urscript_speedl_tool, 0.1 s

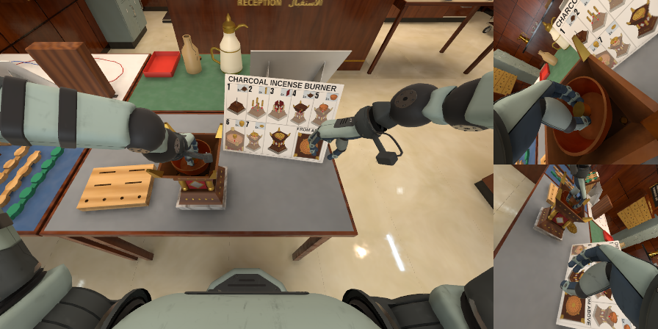R 193 388 302, 1 100 -1, -86 1 51, 26, tips 13 20 104, 20 58 105, 6 58 105, -8 34 55. L -161 459 341, 0 100 1, 6 1 -100, 23, tips 12 -20 105, 20 -56 106, 6 -56 105, -8 -34 55. Base. Head 0 55. Camera 657, 0 82 57, 100 0 0

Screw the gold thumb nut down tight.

speedl(in_tool([0.000, 0.000, 0.000, 0.00, 0.00, 0.00]), a=5) # right
rq_move(173) # right
set_thumb([0.000, 0.000, 0.000]) # right
set_index([0.000, 0.000, 0.000]) # right
set_middle([0.000, 0.000, 0.000]) # right
set_ring([0.000, 0.000, 0.000]) # right
speedl(in_tool([0.000, 0.000, 0.000, 0.01, 0.01, 0.34]), a=5) # left
rq_move(236) # left
set_thumb([0.003, -0.031, -0.011]) # left
set_index([-0.010, 0.019, -0.002]) # left
set_middle([0.000, 0.017, -0.003]) # left
set_ring([0.000, 0.000, 0.000]) # left
set_base([0.000, 0.000, 0.00])
set_head([0.00, 0.00])
